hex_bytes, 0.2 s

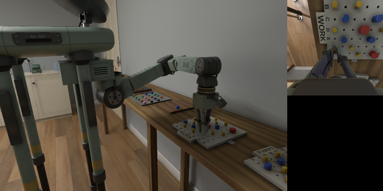R 226 326 620, 0 100 0, 90 0 45, 9. Base. Camera 383, -1 28 96, 100 4 0

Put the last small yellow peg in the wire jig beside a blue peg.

80C7FF859800800800FFF800800800
